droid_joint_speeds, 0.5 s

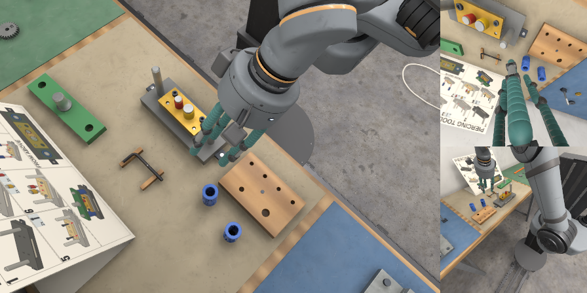R joints -8 109 29 75 -23 64 93, 94 -478 1034, -15 -35 -92, 44 81 -38, 49. Torso joints 716. Base. Camera 243 -643 1564, -24 31 -92, 71 70 5

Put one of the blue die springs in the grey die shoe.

[0.25, -0.83, 0.42, -0.29, -0.85, 0.46, 0.16, 0.61, 0.000, 0.000, 0.000, 0.000]
